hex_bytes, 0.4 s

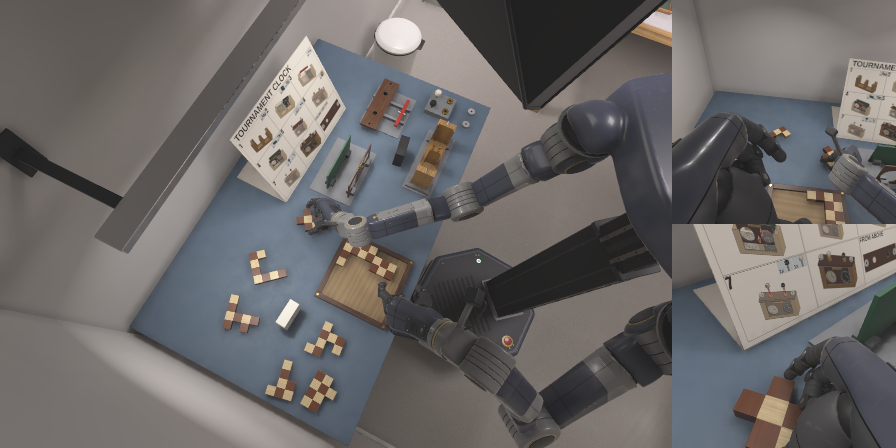R -53 1188 454, -55 83 -6, -11 0 99, 52, tips 15 1 125, 15 92 126, 6 43 74, -10 40 66, -22 39 59. L 155 816 159, 5 77 64, 100 0 -7, 39, tips 15 -10 124, 16 -83 125, 6 -44 74, -10 -40 66, -22 -40 59. Base. Camera 1208, 2 94 34, 100 -2 0

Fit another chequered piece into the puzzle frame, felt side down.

7F9801814800800800ABA8048F47F880D7167F88008007D88008007D980A8007D9800800800800800800987800800800800800800800800800800800800800800800800800800
